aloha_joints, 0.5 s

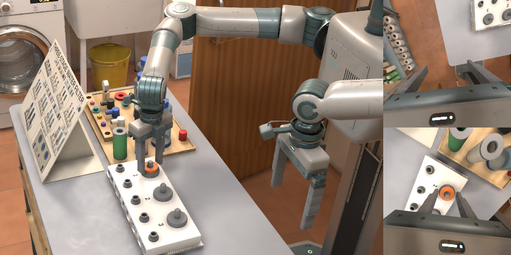R joints 88 29 -100 92 -92 79 -50, 641 -136 72, 0 0 -100, -92 -40 0, 58. L joints -24 130 28 122 -59 70 -136, 468 353 306, 0 0 -100, 0 -100 0, 128. Torso joints 760. Base. Camera 1021 1113 1110, -31 -76 -57, -94 34 6
[-0.418, 2.267, 0.484, 2.128, -1.037, 1.224, -2.365, 1.00, 1.540, 0.503, -1.746, 1.606, -1.607, 1.380, -0.871, 0.45, 0.760, 0.000, 0.000, 0.000]

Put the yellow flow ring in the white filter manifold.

[-0.419, 2.267, 0.483, 2.129, -1.038, 1.222, -2.364, 1.00, 1.680, 0.675, -1.692, 1.764, -1.501, 1.502, -0.944, 0.45, 0.761, 0.000, 0.000, 0.000]
